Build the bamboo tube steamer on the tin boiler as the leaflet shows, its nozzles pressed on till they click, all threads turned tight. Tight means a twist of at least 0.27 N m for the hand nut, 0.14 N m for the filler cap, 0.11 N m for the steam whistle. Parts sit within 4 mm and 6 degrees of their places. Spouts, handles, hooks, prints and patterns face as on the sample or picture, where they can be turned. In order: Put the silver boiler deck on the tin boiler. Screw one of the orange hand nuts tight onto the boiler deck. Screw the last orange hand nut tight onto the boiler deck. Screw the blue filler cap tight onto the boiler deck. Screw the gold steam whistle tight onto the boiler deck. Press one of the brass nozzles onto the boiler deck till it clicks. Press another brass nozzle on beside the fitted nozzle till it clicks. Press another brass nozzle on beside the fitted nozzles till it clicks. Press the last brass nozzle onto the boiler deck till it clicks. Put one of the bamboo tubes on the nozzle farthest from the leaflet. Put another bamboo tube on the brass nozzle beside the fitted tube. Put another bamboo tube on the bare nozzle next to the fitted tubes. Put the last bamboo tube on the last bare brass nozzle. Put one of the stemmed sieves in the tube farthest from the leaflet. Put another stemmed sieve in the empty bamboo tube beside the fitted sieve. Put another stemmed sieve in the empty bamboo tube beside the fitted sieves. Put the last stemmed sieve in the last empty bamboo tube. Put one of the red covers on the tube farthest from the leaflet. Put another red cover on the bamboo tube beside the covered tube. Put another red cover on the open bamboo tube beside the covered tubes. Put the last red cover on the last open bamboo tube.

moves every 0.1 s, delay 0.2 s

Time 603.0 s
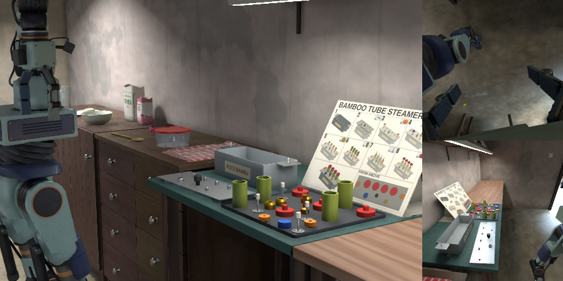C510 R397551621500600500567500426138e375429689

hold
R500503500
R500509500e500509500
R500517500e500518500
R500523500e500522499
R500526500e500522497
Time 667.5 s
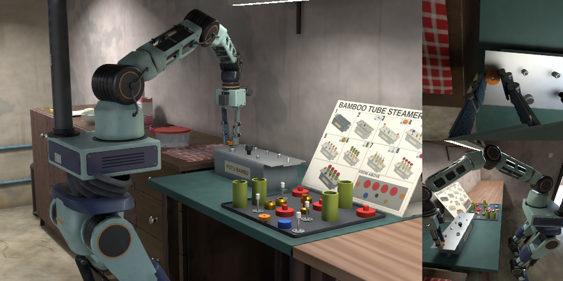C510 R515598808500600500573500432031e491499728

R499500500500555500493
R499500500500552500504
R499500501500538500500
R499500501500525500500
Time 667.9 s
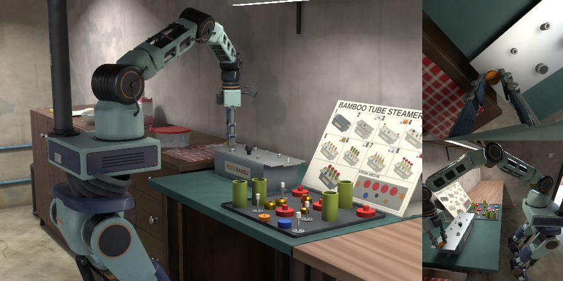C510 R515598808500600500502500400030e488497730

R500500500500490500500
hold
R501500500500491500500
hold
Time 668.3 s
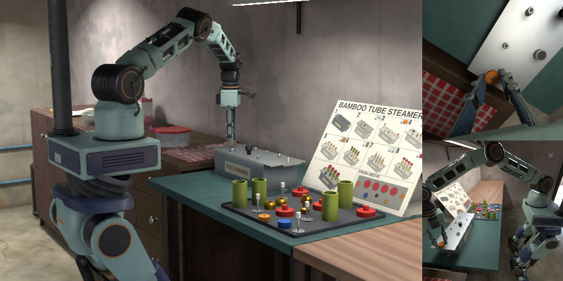C510 R515598808500600500489500401030e486496731

hold
R500500500500507500500
R500500500500514500500
R500500500500518500500
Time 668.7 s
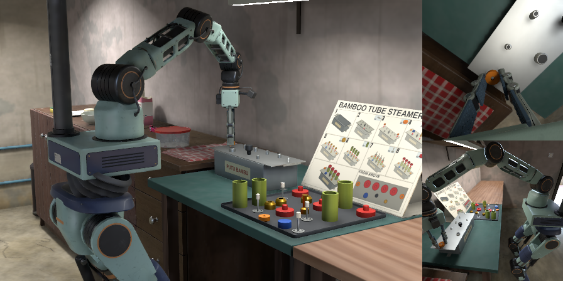C510 R515598808500600500490500401030e486496730

R500500500500518500500
R500500500500513500500
hold
hold
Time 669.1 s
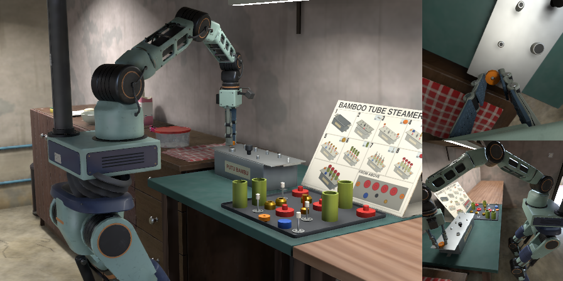C510 R515598808499600500468500405030e485496731

hold
hold
R501501500
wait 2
R500501500500501500511
hold
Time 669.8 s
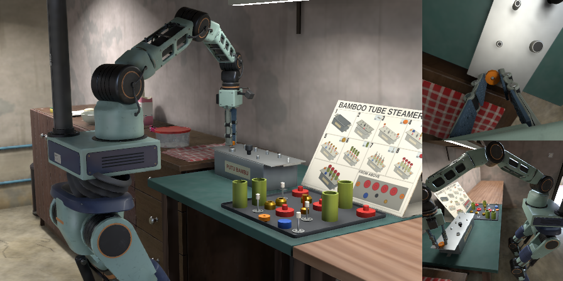C510 R515598808499600500466500406030e485496731

hold
hold
R500500500
hold
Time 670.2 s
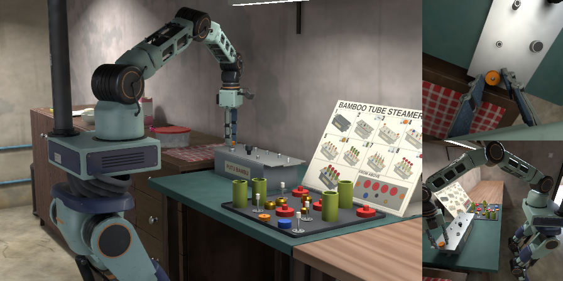C510 R515599808499600500465500406041e485496731

hold
R500487499
R500473497
R501464488500499500500
R503465477500498500500
R505472463500497500500e502464468
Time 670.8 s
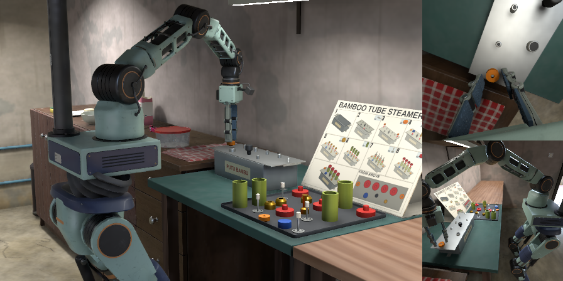C510 R515593807500600500465500406041e484492730

R505484452499495500500e503465463
R506495445499493500500
R505502445500491501500
R506506445500490501500
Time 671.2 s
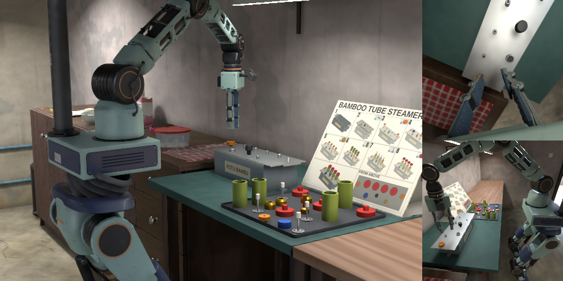C510 R517581792500600501470501405041e484477716

R506508446499490500500
R506509446499489500500
R506509445499489501500
R506509446499489501500
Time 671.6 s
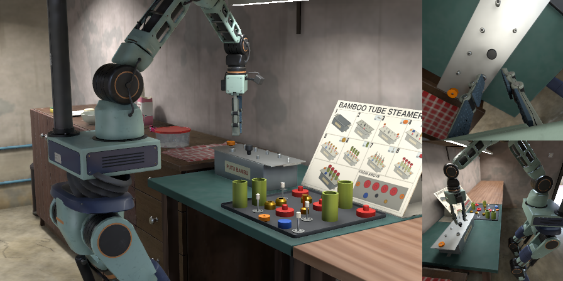C510 R520583768500600501484501401041e484466701

R506509446499489500500
R506509444499489500500e499491470
R506508445499489500500
R506509445499489500500
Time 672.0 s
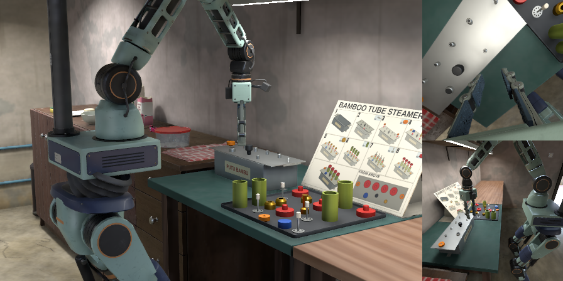C510 R523587743500600501501501400041e483460688

R505509446499489500500
R506509444499489500500
R506509445500489500500
R506509445500488500500
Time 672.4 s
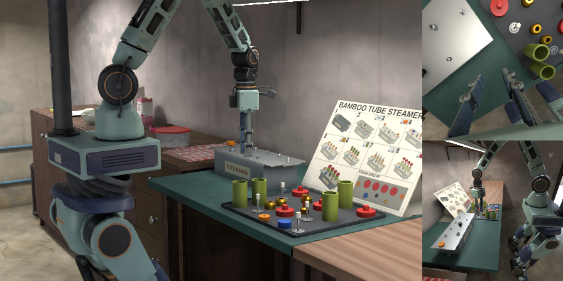C510 R526591719500600501518501402041e482457676

R506509445499488500500
R506509445499489500500e502502472
R506509446499490500500
R506509445499490500500
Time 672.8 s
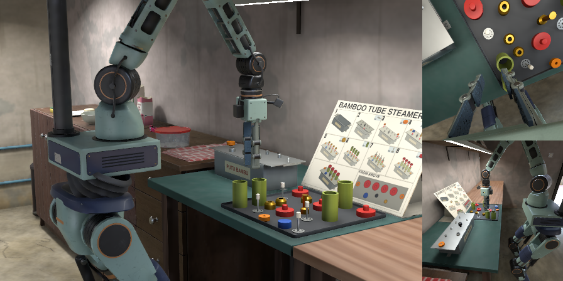C510 R529595694500600501536501407041e481456664

R506509446499491500500
R506510446500493500500
R506512447500495500500
R505519454499496500500
